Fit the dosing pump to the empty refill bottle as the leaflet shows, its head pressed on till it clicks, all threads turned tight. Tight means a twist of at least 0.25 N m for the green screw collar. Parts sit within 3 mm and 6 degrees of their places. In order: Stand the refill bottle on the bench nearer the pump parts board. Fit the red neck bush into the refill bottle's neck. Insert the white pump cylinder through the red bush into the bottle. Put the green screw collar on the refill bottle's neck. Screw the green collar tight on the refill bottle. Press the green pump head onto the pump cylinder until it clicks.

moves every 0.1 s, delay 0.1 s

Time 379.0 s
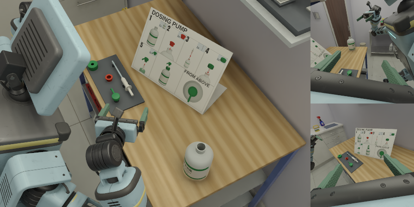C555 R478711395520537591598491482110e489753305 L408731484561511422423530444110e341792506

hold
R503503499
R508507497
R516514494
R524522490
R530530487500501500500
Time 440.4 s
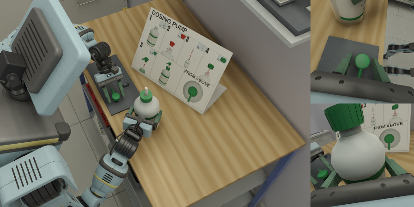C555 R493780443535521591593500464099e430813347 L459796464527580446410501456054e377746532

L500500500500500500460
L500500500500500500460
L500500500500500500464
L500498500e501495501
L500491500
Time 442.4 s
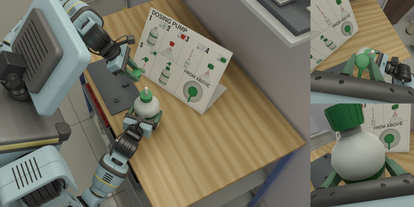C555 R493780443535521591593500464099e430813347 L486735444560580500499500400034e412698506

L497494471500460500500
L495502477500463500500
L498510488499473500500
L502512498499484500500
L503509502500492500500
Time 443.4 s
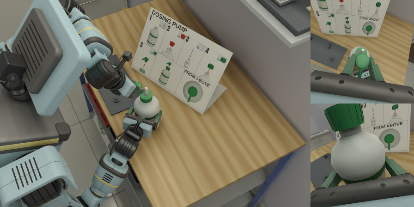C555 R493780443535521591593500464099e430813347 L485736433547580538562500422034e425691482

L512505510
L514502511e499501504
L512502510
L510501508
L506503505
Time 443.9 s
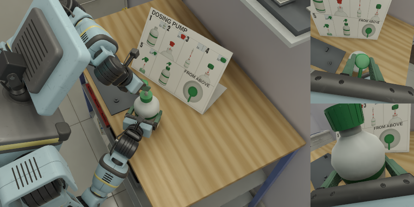C555 R493780443535521591593500464099e430813347 L492738438547580537562500422034e425693484

L503503503
L501504501
L500505500
L500506500
L500505500
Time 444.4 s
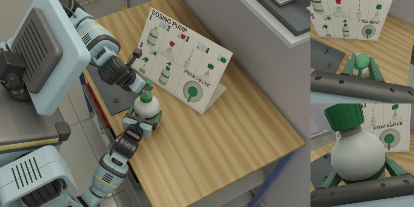C555 R493780443535521591593500464099e430813347 L493741440547580537562500422034e426694485

L499504500
hold
L500503500
hold
hold
L500506500
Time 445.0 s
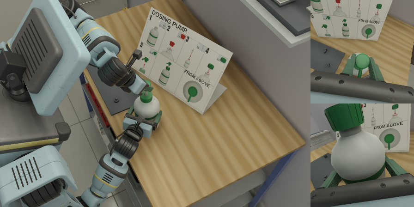C555 R493780443535521591593500464099e430813347 L493741440548580537562499422034e426694485

L500509500
L500512500
L499514500
L499517500
L499519501
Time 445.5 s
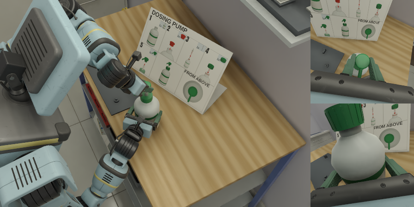C555 R493780443535521591593500464099e430813347 L493743439549579538562499422034e426696485

hold
hold
L499511501
L499507501
L499502501
L499499500
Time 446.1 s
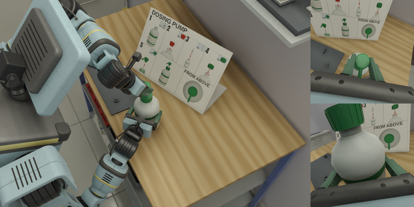C555 R493780443535521591593500464099e430813347 L493743440548579537562499422034e426696485

L500498500
L500498500
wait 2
L500501500
R500501500500500500511 L500502500500500500521
hold
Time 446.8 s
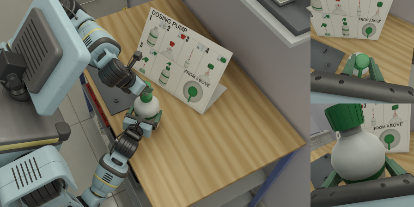C555 R493780443535521591593500464099e430813347 L493743440547580537562499422034e426696485

hold
hold
R499500499 L499499499
R497499493 L496493497
R495498485 L493484495500501500500
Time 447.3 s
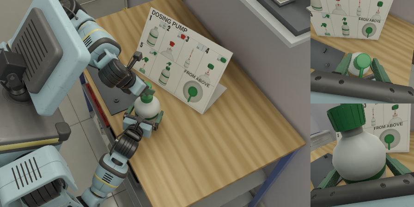C555 R493780442535521591593500464110e430813346 L493743439547580537562500422055e426695485

R492498478 L491476499501505499500
R490498474 L490471508503510496500
R489497473 L489470526504518493500
R492496472 L486471542505524491500e454497558
R502493470498503501500 L479474548505525489500e443505564
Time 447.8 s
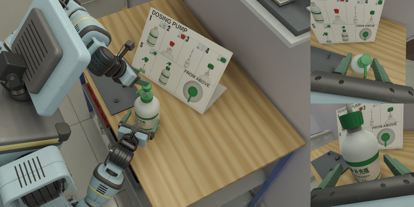C555 R488778429535521591593500464110e425813334 L488729446560574529544499410055e412690501

R515490466497506502500 L472476544504525489500e436514561
R533486469496509502500 L467478536503523490500
R548484473494512503500 L466482529502519491500
R555483475493514504500 L474488520501514494500
R556484474493515504500 L483493511500509496500
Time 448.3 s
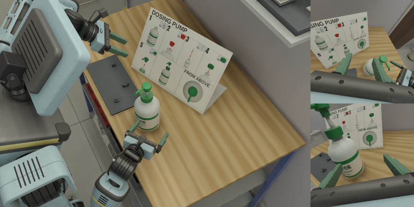C555 R504771413548529583587500450110e440810333 L471717466580559503503500400055e380700527

R552484467492517505500 L493496504500505498500
R544485459491519507500 L498499501
R529488451492520508500e528485498
R514491445493520508500e520486482
R499495446494518507500e514484459
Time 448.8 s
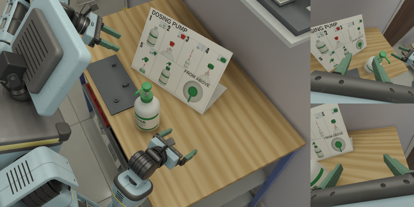C555 R526764390567547557565501424110e459802330 L468715468582557497496500400055e376702528

R489498453495514506500e509482447
R487500467496510505500e504483455
R490501480498506503500e502487470
R494501492499503502500e500494484
R498501498
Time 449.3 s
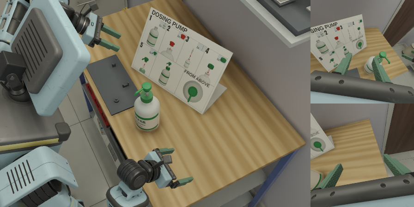C555 R521763371572557539548500412110e461795311 L468716468582557497496500400055e376702528

hold
hold
hold
hold
hold
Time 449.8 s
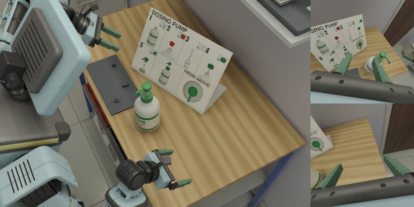C555 R521763371572557539547500412110e461795310 L468715468582557497497500400055e376702528

hold
hold
hold
hold
hold
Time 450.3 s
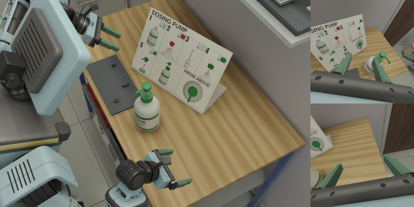C555 R521763371572557539547500412110e461795311 L468715468582557497497500400055e376702528

done
